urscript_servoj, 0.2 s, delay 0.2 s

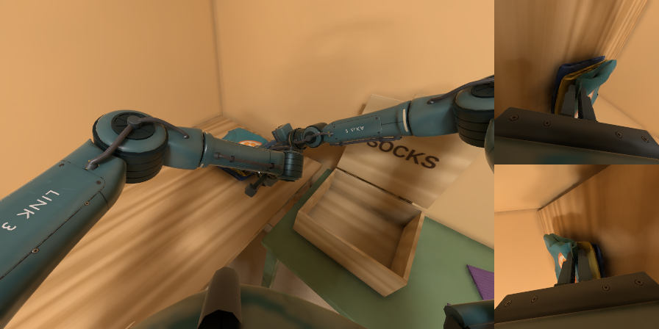R joints 103 32 -136 80 -59 3 75, 658 -143 60, 63 49 -61, -42 -45 -79, 7. L joints 92 -14 -117 69 53 -89 42, 559 -53 61, 70 39 -60, 42 45 79, 7. Torso joints 306. Base. Head -6 41. Camera 112 -8 462, 75 -7 -66, -10 -100 0
servoj([1.8063, 0.5592, -2.3651, 1.4042, -1.0369, 0.0532, 1.3016]) # right
rq_move(238) # right
servoj([1.6106, -0.2515, -2.0344, 1.2018, 0.9299, -1.5607, 0.7262]) # left
rq_move(238) # left
set_torso([0.306])
set_base([0.000, 0.000, 0.0000])
set_head([-0.0995, 0.7214])

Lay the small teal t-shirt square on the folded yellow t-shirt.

servoj([1.8217, 0.5719, -2.3698, 1.4169, -1.0360, 0.0693, 1.2992]) # right
rq_move(239) # right
servoj([1.6188, -0.2468, -2.0216, 1.2220, 0.9367, -1.5659, 0.7267]) # left
rq_move(239) # left
set_base([0.000, 0.000, -0.0002])
